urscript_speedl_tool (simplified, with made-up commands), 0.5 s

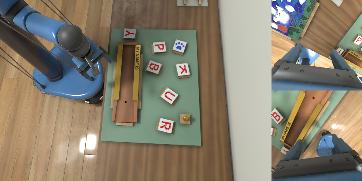R -184 752 337, 16 99 -1, -73 11 -67, 94. L -65 671 780, 11 99 -4, 30 -7 -95, 94. Base. Camera 1733, -4 95 31, 100 5 0

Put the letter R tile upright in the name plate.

right: speedl(in_tool([0.000, 0.001, 0.000, 0.00, 0.00, 0.00]), a=5)
right: rq_move(0)
left: speedl(in_tool([-0.001, 0.000, -0.001, 0.00, 0.00, 0.00]), a=5)
left: rq_move(0)
set_base([-0.004, -0.003, 0.000])
